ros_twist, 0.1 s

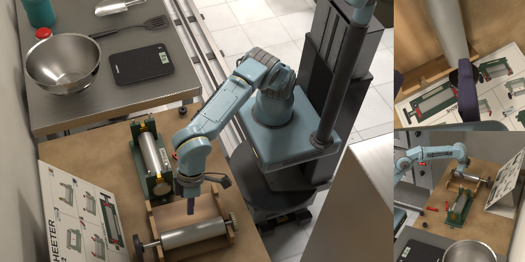R 534 468 150, 17 38 -91, 1 92 39, 68. Camera 659 1011 1197, -17 -59 -79, -95 30 -2

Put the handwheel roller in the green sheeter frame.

twist: {linear: {x: 0.018, y: 0.056, z: -0.103}, angular: {x: 0.03, y: -0.01, z: -0.04}}
gripper: {position: 0.067}
